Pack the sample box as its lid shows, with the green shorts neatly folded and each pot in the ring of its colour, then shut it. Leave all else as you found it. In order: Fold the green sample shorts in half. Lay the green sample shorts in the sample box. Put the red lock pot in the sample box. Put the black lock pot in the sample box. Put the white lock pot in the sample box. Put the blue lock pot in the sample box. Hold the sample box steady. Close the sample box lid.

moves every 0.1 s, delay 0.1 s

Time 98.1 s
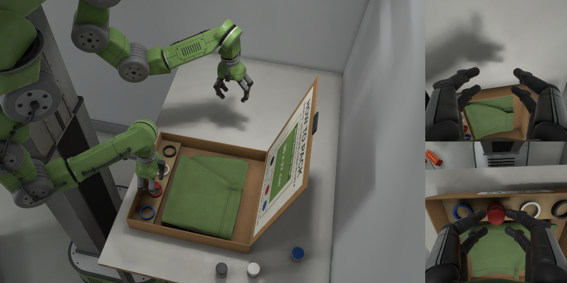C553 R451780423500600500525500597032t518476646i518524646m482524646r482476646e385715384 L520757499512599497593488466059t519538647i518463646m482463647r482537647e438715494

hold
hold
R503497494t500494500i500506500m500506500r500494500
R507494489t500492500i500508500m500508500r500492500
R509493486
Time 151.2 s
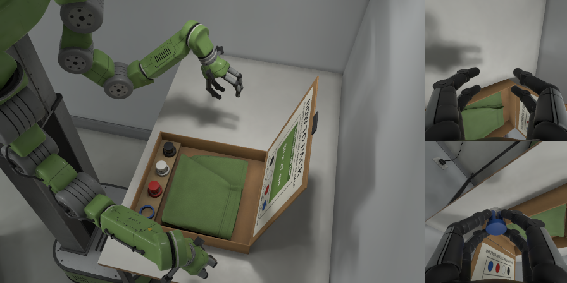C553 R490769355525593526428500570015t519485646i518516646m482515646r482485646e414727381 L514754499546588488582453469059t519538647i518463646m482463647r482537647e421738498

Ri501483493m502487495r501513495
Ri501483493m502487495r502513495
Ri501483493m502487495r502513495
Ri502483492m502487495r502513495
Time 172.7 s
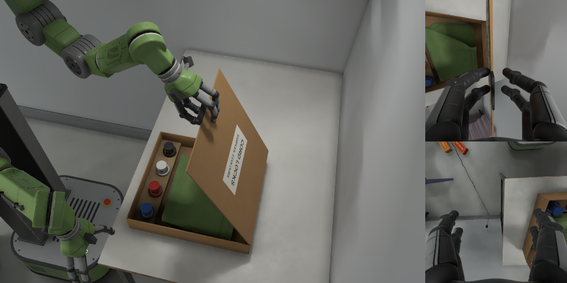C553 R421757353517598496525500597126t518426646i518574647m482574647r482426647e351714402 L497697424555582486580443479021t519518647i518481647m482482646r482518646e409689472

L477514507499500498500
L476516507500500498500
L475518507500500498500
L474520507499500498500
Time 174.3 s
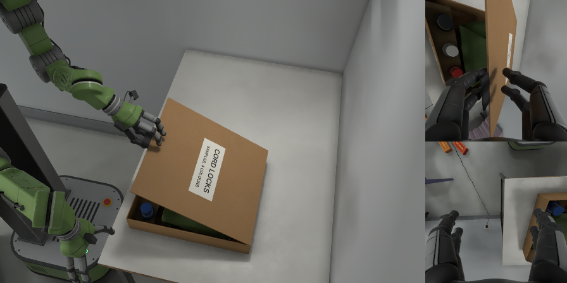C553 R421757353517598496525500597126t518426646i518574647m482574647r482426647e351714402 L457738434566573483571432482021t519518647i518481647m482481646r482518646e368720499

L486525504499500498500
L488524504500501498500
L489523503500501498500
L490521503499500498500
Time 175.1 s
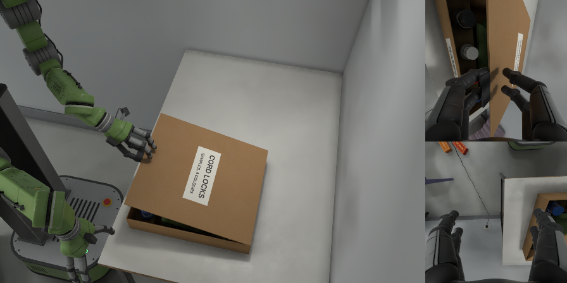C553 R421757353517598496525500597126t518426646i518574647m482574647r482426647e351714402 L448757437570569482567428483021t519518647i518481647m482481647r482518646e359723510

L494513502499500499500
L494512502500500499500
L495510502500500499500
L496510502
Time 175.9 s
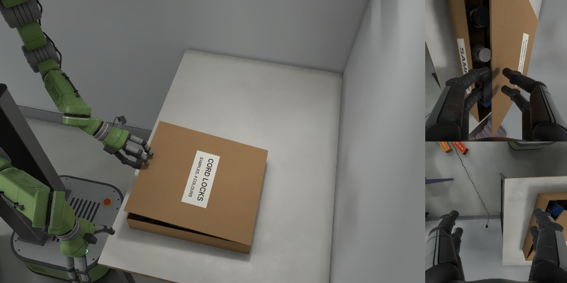C553 R421757353517598496525500597126t518426646i518574647m482574647r482426647e351714402 L444768438572567482565426483021t519518647i518481647m482481647r482518646e357723514

hold
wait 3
L500499500
hold
hold
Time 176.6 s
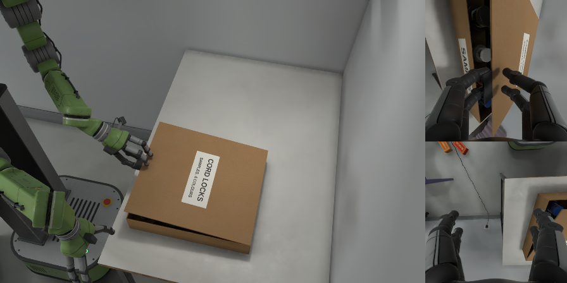C553 R421757353517598496525500597126t518426646i518574647m482574647r482426647e351714402 L444769438572567482565426483021t519518647i518481647m482481647r482518646e357724514

hold
L498505501
L497511501
L496513501i500501500
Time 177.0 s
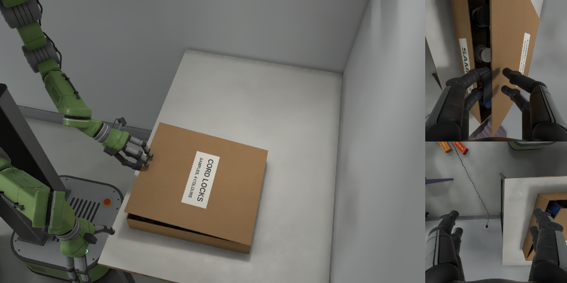C553 R421757353517598496525500597126t518426646i518574647m482574647r482426647e351714402 L444771438572567482565426483021t519518647i518481647m482481647r482518646e357724513

L496512502
L497511502
L498511501
L498510500i500501499
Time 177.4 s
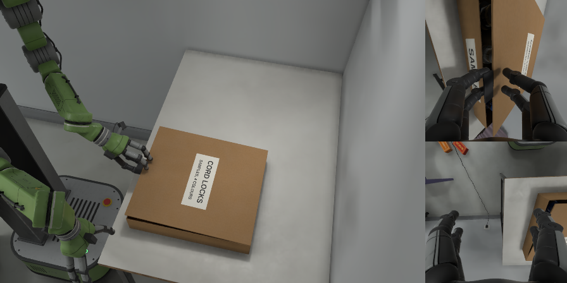C553 R421757353517598496525500597126t518426646i518574647m482574647r482426647e351714402 L443776438572567482565426483021t519518647i518482647m482481647r482518646e357724514

L498510501
L499510501
L499508501i500501500
L499507501
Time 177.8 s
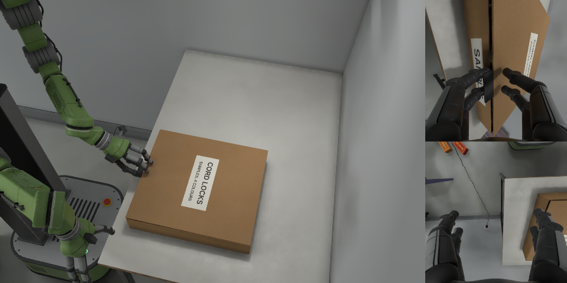C553 R421757353517598496525500597126t518426646i518574647m482574647r482426647e351714402 L443781438572567482565426483021t519518647i518482646m482481646r482518646e357724513

L499507501
L500506501
L500505501i500499500
L499504501
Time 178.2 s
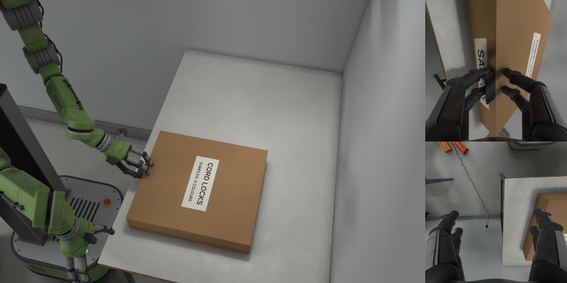C553 R421757353517598496525500597126t518426646i518574647m482574647r482426647e351714402 L443784438572567482565426483020t519518647i518482646m482481646r482518646e357724513

hold
L500501501
hold
L499501501
hold
Lt500502499i500497500m500497500r500502500
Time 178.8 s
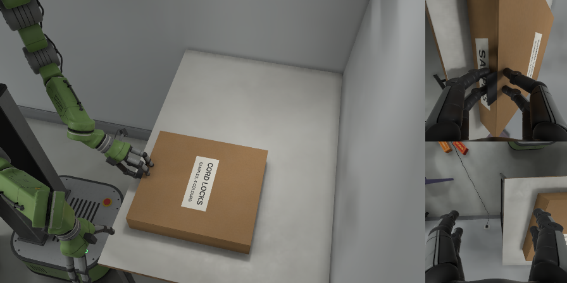C553 R421757353517598496525500597126t518426646i518574647m482574647r482426647e351714401 L443785438572567482565426483021t519519647i518481646m482481646r482519646e357724513

L499500501t499509499i500492500m500492500r500509500
L498500501t499516499i500486500m500486500r500516500
L497499501t500519500i500483500m500483500r500520500
L497498501t500517500i500482500m500482500r500518500
L496498501t500515501i500482500m500482500r500517500
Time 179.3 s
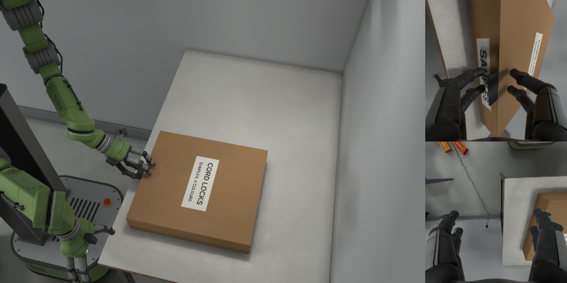C553 R421757353517598496525500597126t518426646i518574647m482574647r482426647e351714401 L442785438572567482565426483049t518534646i518469647m482469647r482533647e357724513

L496499501t500515501i500481500m500481500r500516500
L495499502t500516500i500481500m500481500r500517500
L495498502t500517500i500482500m500482500r500518500
L494497502t500516500i500482500m500482500r500518500
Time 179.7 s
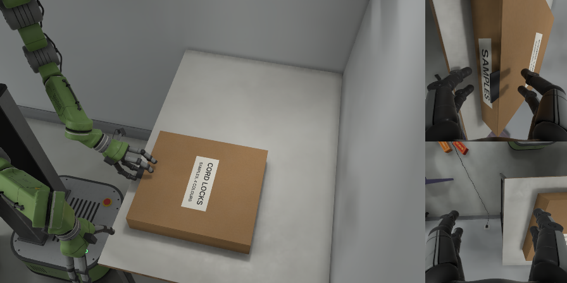C553 R421757353517598496525500597126t518426646i518574647m482574647r482426647e351714402 L440785439572567482565426483092t518554647i518446647m482446647r482554647e357724514

L493497502t500513500i500486499m500486499r500514499
L490497503500500501500
L488496504500500502500t500504500r500503500
L487495504500500503500
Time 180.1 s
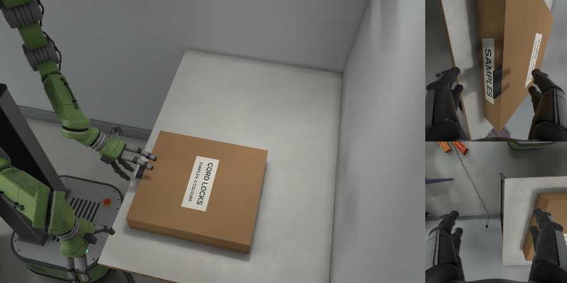C553 R421757353517598496525500597126t518426646i518574647m482574647r482426647e351714402 L437784439571568482566426483126t518572647i518427647m482427647r482573646e356724516

L486494505501500503500i500499500m500499500
L486493505501500503500
L487493505501500503500
L489491505501500504500
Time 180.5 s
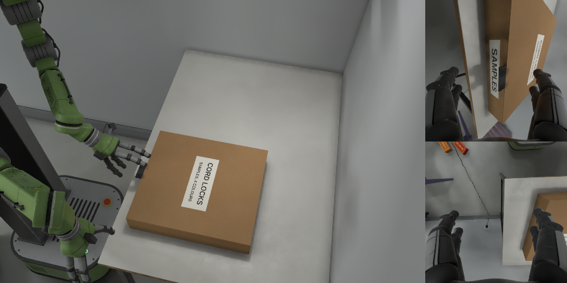C553 R421757353517598496525500597126t518426646i518574647m482574647r482426647e351714401 L432781441568571483569430482126t518574647i518426646m482426646r482574647e354723520

L490489505501500506500
L491487505501500507500
L492487505502500506500
L493486505502500506500
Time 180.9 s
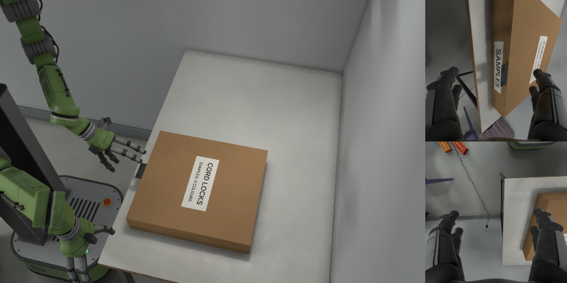C553 R421757353517598496525500597126t518426646i518574647m482574647r482426647e351714401 L427777443562577484574436481126t518574647i518426646m482426646r482574647e353722522

L494485506501500506500
L495485506501500505500
L495485505501500505500
L496486505502499505500
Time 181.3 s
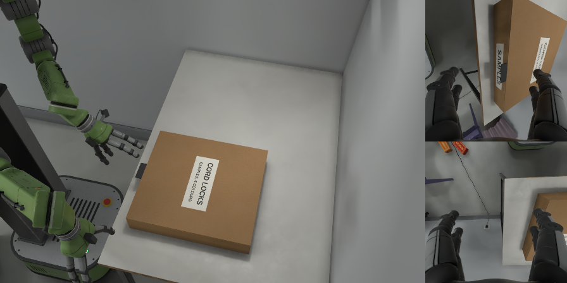C553 R421757353517598496525500597126t518426646i518574647m482574647r482426647e351714401 L425771446555582485579443479126t518574647i518426646m482426646r482574647e352721522

L497487504502499504500
L498487503501500503500
L498488504500500503500
L498489504500500503500
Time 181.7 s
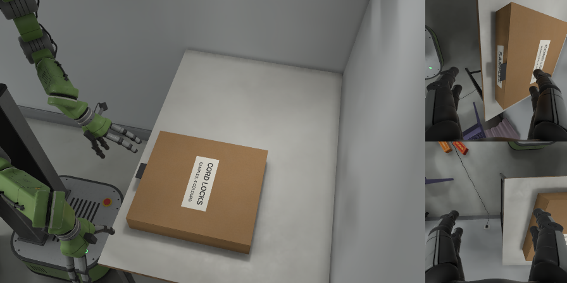C553 R421757353517598496525500597126t518426646i518574647m482574647r482426647e351714401 L423765447550586487583448478126t518574647i518426646m482426646r482574647e353721521

L498490504501500503500
L498491503501500502500
L499492503501500502500
hold
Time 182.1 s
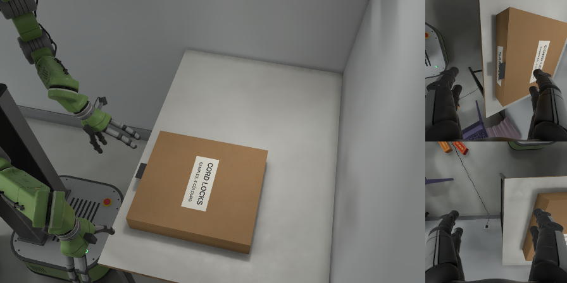C553 R421757353517598496525500597126t518426646i518574647m482574647r482426647e351714401 L423761448546588488585452478126t518574647i518426646m482426646r482574647e353720520

hold
hold
L499499501
hold
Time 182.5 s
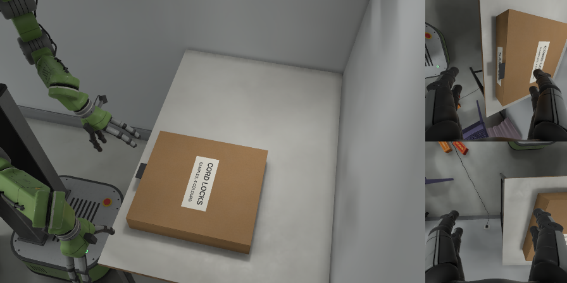C553 R421757353517598496525500597126t518426646i518574647m482574647r482426647e351714401 L423760449545588488586453478126t518574647i518426646m482426646r482574647e353720519

hold
hold
hold
hold
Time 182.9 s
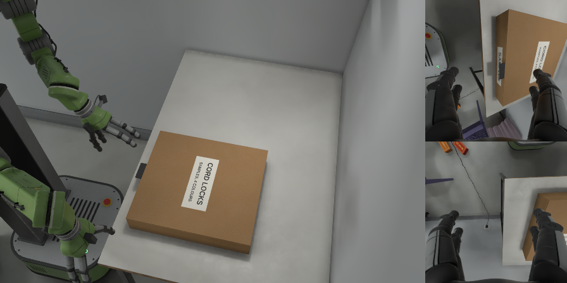C553 R421757353517598496525500597126t518426646i518574647m482574647r482426647e351714401 L423760449545588488586453478126t518574647i518426646m482426646r482574647e353720519

hold
hold
hold
hold
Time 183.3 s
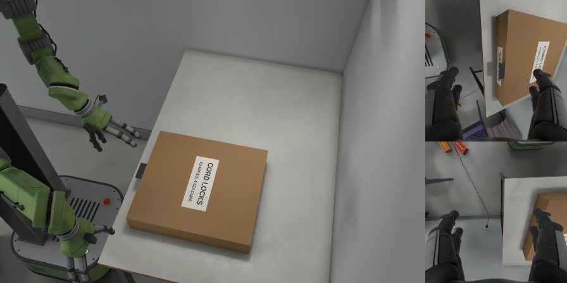C553 R421757353517598496525500597126t518426646i518574647m482574647r482426647e351714401 L423760449545588488586453478126t518574647i518426646m482426646r482574647e353720519

done
